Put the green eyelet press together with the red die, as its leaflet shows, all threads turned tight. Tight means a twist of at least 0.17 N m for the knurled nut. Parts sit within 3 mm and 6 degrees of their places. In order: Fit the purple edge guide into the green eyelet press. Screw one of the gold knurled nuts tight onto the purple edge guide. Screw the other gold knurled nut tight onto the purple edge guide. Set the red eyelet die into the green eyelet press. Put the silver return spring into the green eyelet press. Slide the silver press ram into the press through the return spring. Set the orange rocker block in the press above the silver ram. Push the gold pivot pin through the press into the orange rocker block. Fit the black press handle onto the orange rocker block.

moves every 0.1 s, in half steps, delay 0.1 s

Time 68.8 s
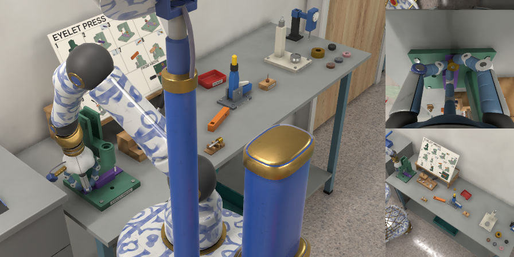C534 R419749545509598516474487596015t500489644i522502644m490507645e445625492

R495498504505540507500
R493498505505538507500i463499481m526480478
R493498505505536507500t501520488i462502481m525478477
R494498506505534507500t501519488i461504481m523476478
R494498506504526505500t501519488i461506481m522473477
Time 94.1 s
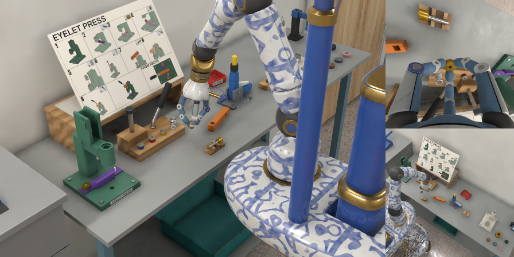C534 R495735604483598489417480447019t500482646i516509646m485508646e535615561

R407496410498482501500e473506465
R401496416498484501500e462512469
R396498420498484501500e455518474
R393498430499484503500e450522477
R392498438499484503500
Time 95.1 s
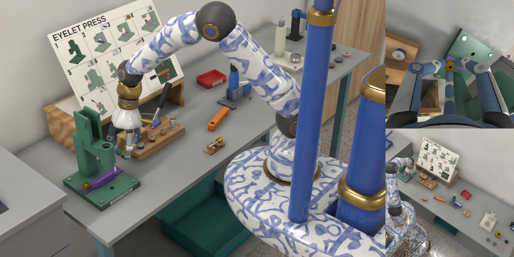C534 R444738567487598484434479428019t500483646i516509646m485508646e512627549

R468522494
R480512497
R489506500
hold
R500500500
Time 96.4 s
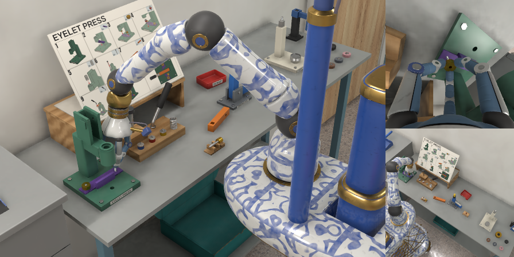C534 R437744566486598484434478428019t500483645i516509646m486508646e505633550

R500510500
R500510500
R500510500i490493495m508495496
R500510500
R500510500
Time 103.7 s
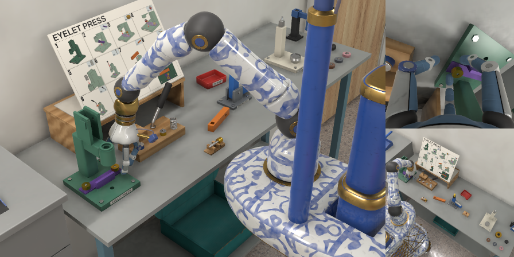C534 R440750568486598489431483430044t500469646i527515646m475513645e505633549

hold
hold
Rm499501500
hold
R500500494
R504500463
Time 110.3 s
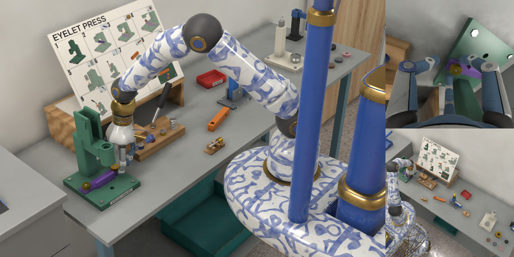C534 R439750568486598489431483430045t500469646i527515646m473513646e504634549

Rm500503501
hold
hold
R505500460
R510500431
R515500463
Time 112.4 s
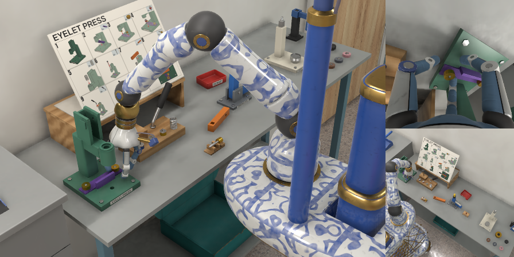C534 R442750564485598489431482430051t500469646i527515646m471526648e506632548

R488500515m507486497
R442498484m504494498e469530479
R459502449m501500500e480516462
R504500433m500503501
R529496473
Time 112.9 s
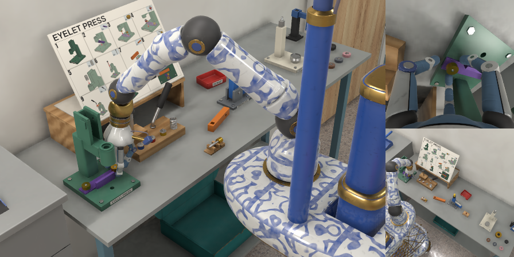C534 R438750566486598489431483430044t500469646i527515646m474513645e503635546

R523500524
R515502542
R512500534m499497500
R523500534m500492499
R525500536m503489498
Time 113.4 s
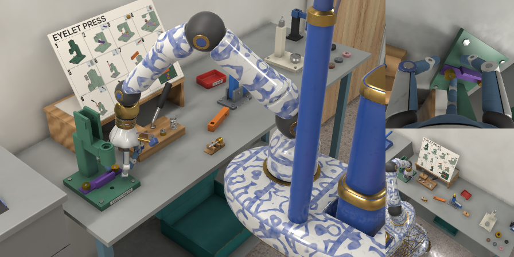C534 R442750565485598489431482430051t500469646i527515646m471527648e506632548

R488500515m507487497
R443498484m505490498
R458502447m501497500
R505500435m499501501
R529498473
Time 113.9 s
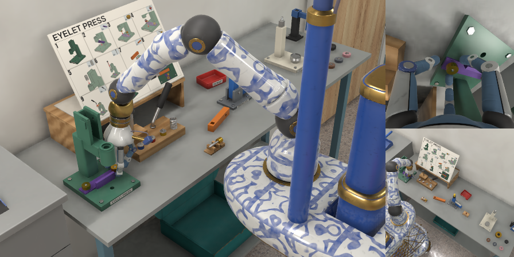C534 R438750566486598489431483430044t500469646i527515646m474513645e504634547

R524500521
R512500540e503500514
R513500536m499497500
R521500537
R526500538m503489498
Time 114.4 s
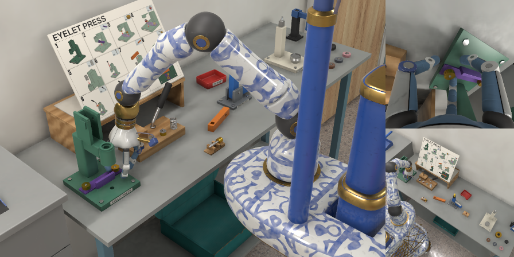C534 R442750565485598489431482430051t500469646i527515646m472526648e506632547

R486500515m507487497
R443498484m504491498
R461502448m500498500
R505500435m499501501
R526498472
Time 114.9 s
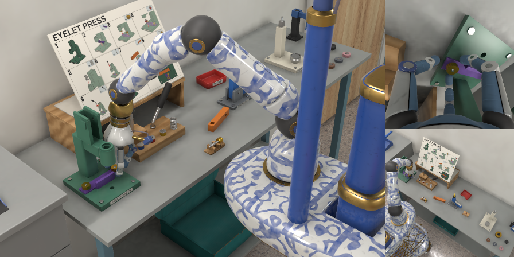C534 R438751565486598489431483430045t500469646i527515646m474513646e504635547

R522500522
R514500540
R514500533m499496500
R523500534m500490499
R525500536m504487498
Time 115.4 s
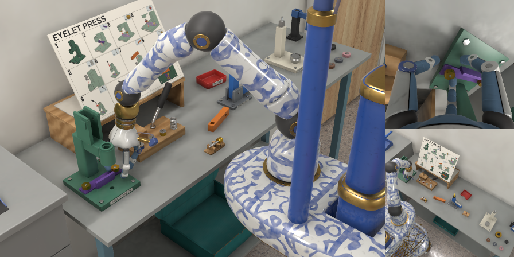C534 R442750565485598489431482430051t500469646i527515646m470525648e506632548

R486500515m508488497e487512498
R442498484
R459502449m501500500
R505500435m499502501
R529496473m499503501
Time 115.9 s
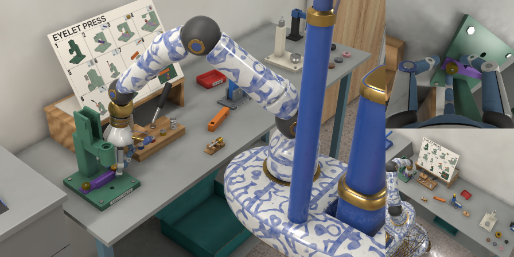C534 R438751564486598489431483430044t500469646i527515646m475513646e503635547

R524500521
R514502540
R507500533m499497500
R494498525m499490499
R481498524m502488498
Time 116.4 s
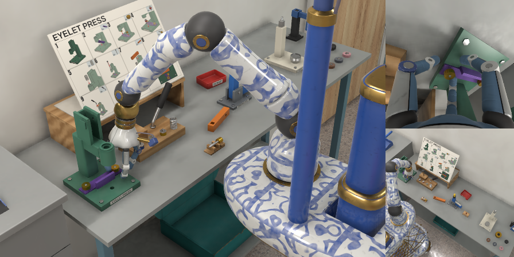C534 R442750564485598489431482430050t500469646i527515646m473525647e506632548

R482498515m504490498
Rm501497500
R500500500m500501500
hold
Rm500502500
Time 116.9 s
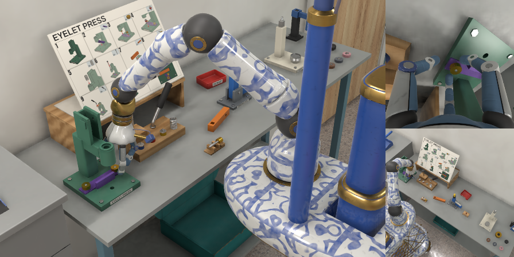C534 R439750568486598489431482430045t500469646i527515646m473514646e504634549

hold
R500500500500498500500t500502500i498499500m501499500
R499498498503488501500t500504500i496498500m503498500
R499496496503474503500t500504500
R498492494506456506500t500504500i496498500m503498500
R496490495509440507500t500503500i497498500m503498500e507494508
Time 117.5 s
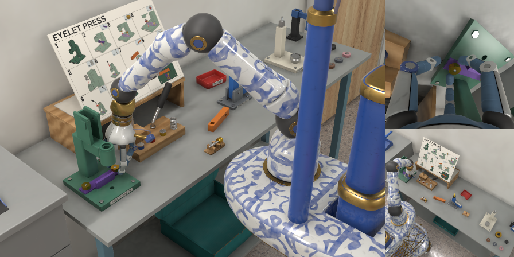C534 R439750567486598489437483424039t500473646i524514646m476514646e505634550

R495490491510430509500t500501500m501500500e508494510
R495492491510428509500t500504499i494497498m506497498
R494496496512428511500t500499500i500501500m499501500
R496500499512428511500t500503499i497498499m503498499
R496504499512430509500t500499501i502501501m499500501
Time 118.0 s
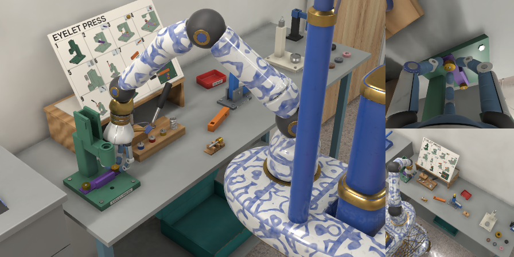C534 R438748566485598489494488401030t500477646i519511646m480512645e506633553

R494504500513432508500t500501500i498499500m501499500
R494504500511446507500t500504499i494497498m505497499
R498502501506464504500t500500501i501501501m500500501
R500500500503482503500t500499501m499501501
Ri505502501
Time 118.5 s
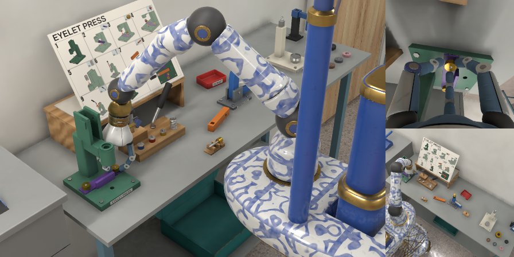C534 R437749566484598490543498410026t500478646i517510645m481510645e507633558

Ri502501500
hold
R501500502
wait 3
R501500497t500505500i497497500m504498500
hold
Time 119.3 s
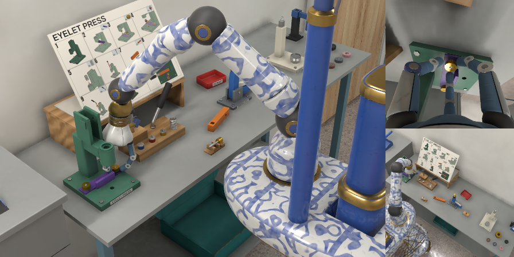C534 R436749566483598490547499412031t500477647i520512646m480512646e507633558

Rt500506500i497498500m504498500
Rt500506500i496498500m504498500
Rt500506500i496498500m504498500
R500500500499502498500t500502499i499500500m501499500
R500500500497520497500t500511494i487493493m513492493
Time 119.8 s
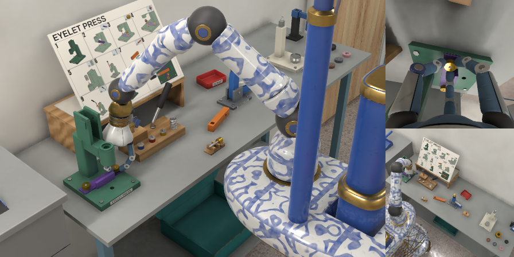C534 R437749565483598490547499412021t500483647i517510647m483510647e507633558

R501500497492540496500t500520488i476486484m524486483e496500482
R501500497492550494500t500526484i469482476m531482476
R501498497492550494500
R501498497492548494500m529484479
R502498499492544496500t500524485
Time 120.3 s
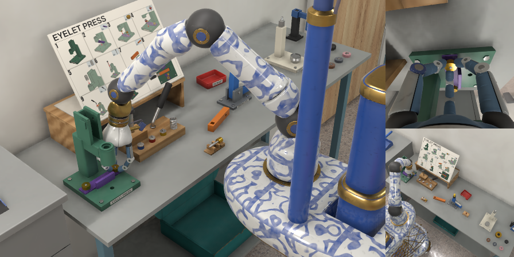C534 R436749566484598490517493402017t500485646i516509646m486508645e506633555

R501498497492540496500
R501498497492538496500
R501498497492534496500
R501498496494532496500
R501498496495530498500
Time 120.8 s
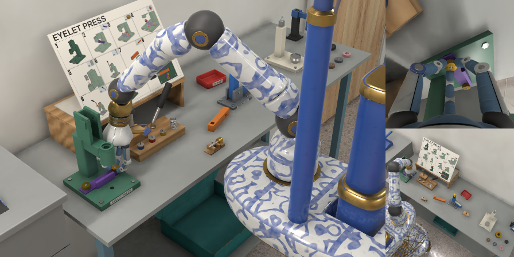C534 R437749566484598490481487403017t500486646i516509646m486508645e505633552

R501498496495528498500
R501498496495518498500
hold
hold
R501496496500492500500t500518490i475487484m522486485
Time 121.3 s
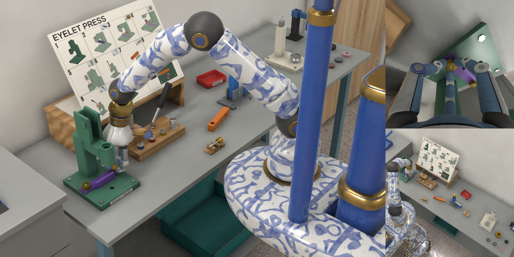C534 R437749566483598491462485409017t500486645i517509646m487509646e505633551

R501496496503484501500t500506497i491495496m508495496
R501496496503476501500t500499500i501500500m500501500e499500498
R501496496503468501500t500499500m500501500
R501498496508452504500t500499500i502500500m500502500
R499498498511436507500t500499499i502501499m500502499
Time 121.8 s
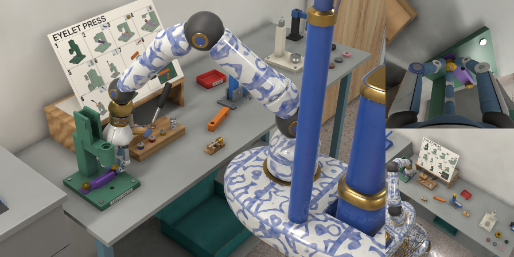C534 R437749566484598490477487404021t500482646i518510647m484509646e505633551

R500500500512424509500t500496499i504502499m497503499
R500500500513422508500t500495500i503502500m496502500
R500500500511436507500t500495501i501502501
R500500500508456504500t500498501m497501501
R501500502503476503500
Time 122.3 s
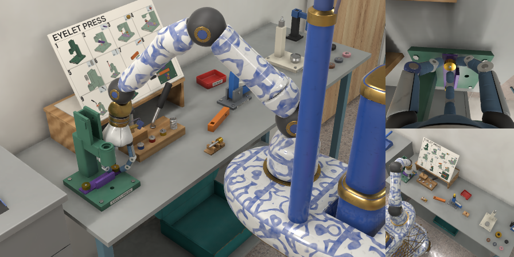C534 R437749565484598490538497408030t500477646i521511646m481512646e507633557

hold
hold
R500500500
Rt500503500i498498500m502498500
Rt500505500i496497500m504497500
R499500498t500505500
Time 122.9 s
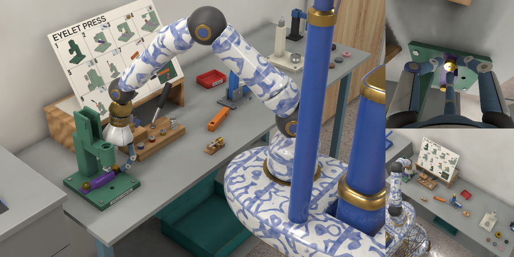C534 R437749565484598490548499412030t500477647i520512647m480512647e507633558

Rt500505500i496498500m505497500
Rt500505500i495498500m505497500
Rt500500499i499500500m505497500
R500500500499504498500t500506497i493496496m506496496
R500500500497522497500t500516492i481489488m518490488
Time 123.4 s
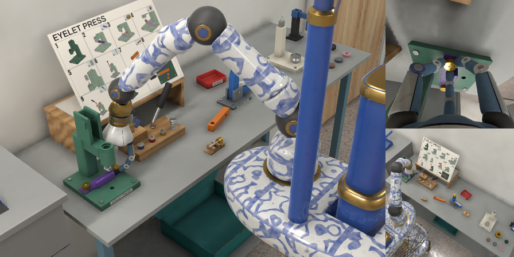C534 R437749565484598490547499412021t500482647i517510648m484509648e507633558

R500500500494540496500t500524487i471484480m527485480
R502498499492550496500t500519490i476487485m522487485e495498480
R502498499492550494500m521488486
R501498497492546494500t500520489i473485482m524486484
R501498497492544496500t500523487i470484479m526485481
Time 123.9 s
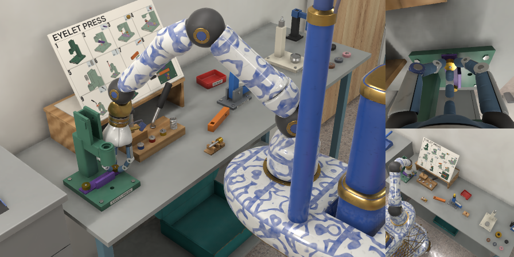C534 R436749565484598490520494402017t500484646i516508646m486508646e506633554

R501498497492540496500t500525485i468483476m529483478
R503498497492538496500i467484476m528483478
R503500497492534496500
R503498497494532496500
R503498497494532496500
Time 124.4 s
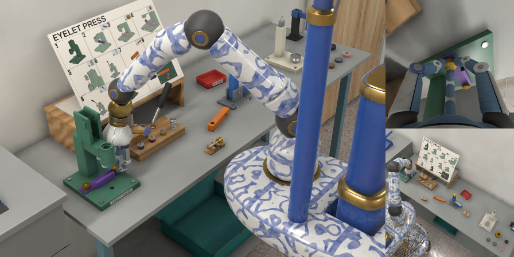C534 R436749566483598490481487403017t500484646i517507646m488509645e505633552

R502498495494528496500i466484475m526481479
R502498495495518498500
Ri465486475e499500492
R500500500500498500500
Ri464487474m524479479
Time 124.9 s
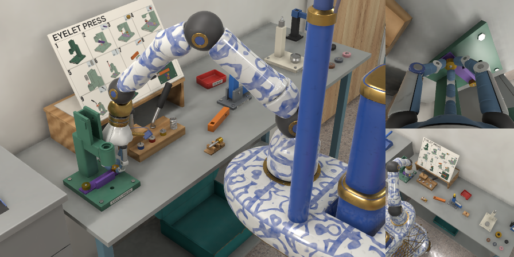C534 R436749566483598491463485408017t500484646i518506646m489510645e505633550

hold
R501498497499500498500
hold
R501498497499498498500t501515492i477490487m516487489
R501498497500490500500t500503499i496498499m503498499
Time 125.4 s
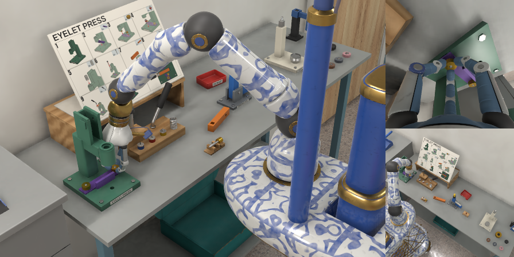C534 R436749566483598491465485408017t500484646i518507647m489509645e505633550

R501496497503484501500t500499500i501500500m500501500
R501496497504478501500t500499500i501501500m499501500
R501498497505466502500t500499499i501501499m499501499
R502500499508448504500t500499499i502501499m499501499
R502500499510434505500t500496500i503503500m494503500
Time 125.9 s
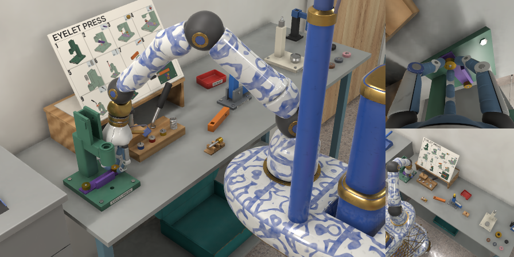C534 R436748565484598491482488402022t500481646i520508647m486510646e505633551

R502500499511424507500t500495500i501503500m493503500
R502500499511428507500t500497501m494502501
R502500499508444506500
R501500497506462504500i500501500m499500501
Ri500501500
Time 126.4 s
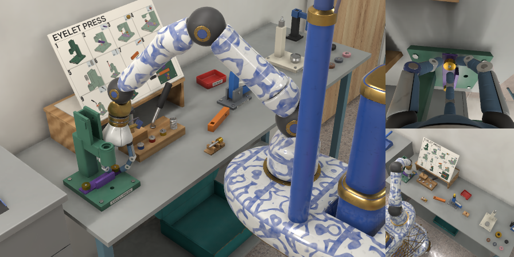C534 R437749565485598490536496407031t500476646i521511647m480513646e507633557

Rm500499500
R500498500500500500500t500499500
hold
Rt500505500i496498500m504497500
R501500502i495497500m505497500
R501502502501500502500t500505500
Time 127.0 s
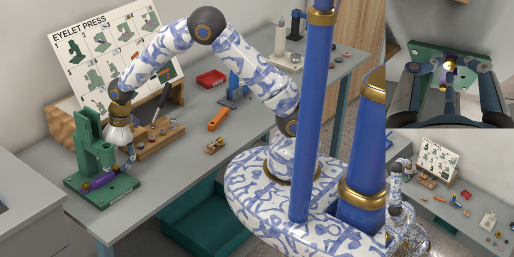C534 R437748565484598490547498412031t500477647i521512647m480512647e507633558

Rt500500499i495497500m505497500
Rt500499500i499500500m505498500
Rm505497500
R500500500499508498500t500510496i489494494m510495494
R500500500497528497500t500518492i478488487m520489487
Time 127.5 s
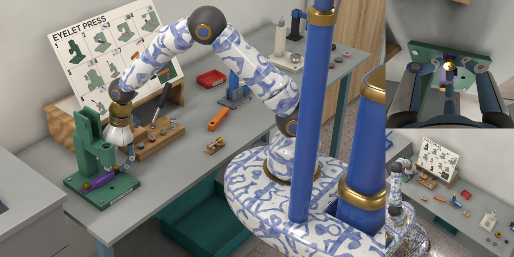C534 R437749565484598490547499412022t500479647i517510647m485508648e507633558

R501500502492544496500m520489486
R502498499492550494500t500518491i476487485m522487485
R502498499492550494500t500518491i475489485m521485485
R500498500492546494500i474491485m520484485
R500498500492542496500t500519490i472493484m520482484
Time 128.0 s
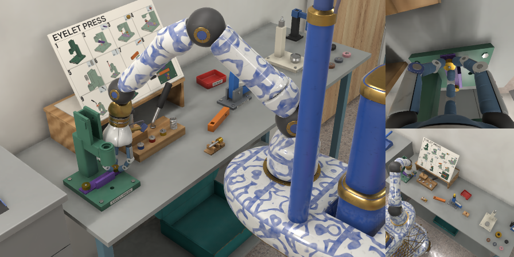C534 R437749565484598490510492401018t500482646i517504646m489511646e506633555

R500500500492540496500t500521488i469493481m522479481
R500498500494538496500t500523487i465492478m524476478
R500498500494534496500t500524486i464492476m524475477e496500482
R501498497495532498500i463493476m523474477
R501500497495530498500m521473478
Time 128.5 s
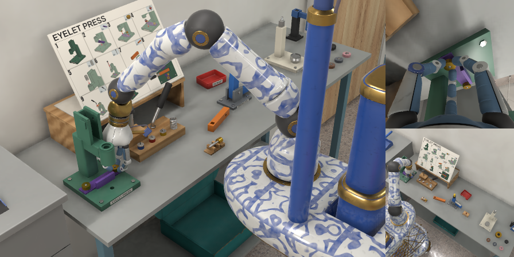C534 R437749565484598490477486404016t500483646i517504646m493511644e505633552

R502502499495526498500m518474481
R502502499497516497500
R502502499499506498500m517473481
hold
hold
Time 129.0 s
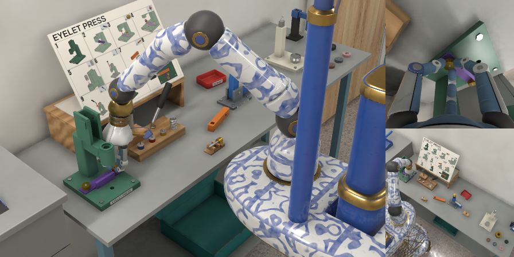C534 R437748565483598490463484409015t500482646i514508646m493511644e505633551

R504502499t500516492i479491488m513483489
R504500499t500503499i496498499m502497499
R506498500499504498500t500499500i501500500m499500500
R508494499497510499500t500499500i501501500m499501500
R512486498494520500500t500498499i501501499m498501499
R520478495490530501500t500498499i502502499m498501499
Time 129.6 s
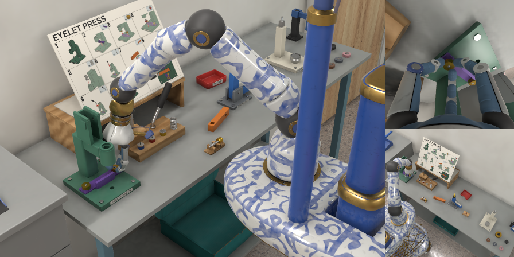C534 R438747565483598490458483411019t500480647i516508646m490513645e506632551

R531472485490532501500t500494500i507504500m491502500
R543468472492530501500m490502502
R554468460496524499500i505503501m490501502
R559472458499520498500m494500502
R553480469507524495500
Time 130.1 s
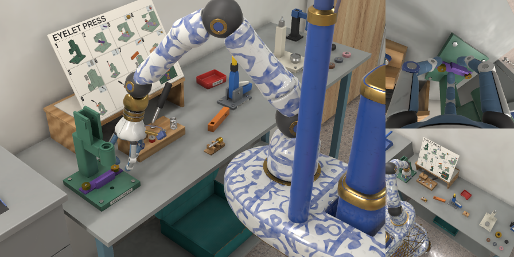C534 R448740559478597488437477426034t500474646i522512646m480514646e516623548

R545486484514532493500m498499501
R534492505521544493500e521492433
R523496524523554494500e508504425
R518500534525560500500e501510423
R517500536525562504500e498516420
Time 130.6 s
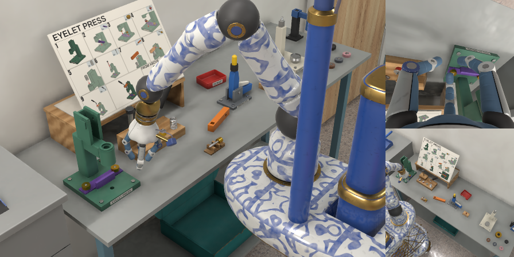C534 R457737559482598510413489452036t500474646i522513647m477513647e524619534

R520498538523562511500
R520498538522562515500
R518498538521562522500
R518500538518560528500
R520500540514558533500
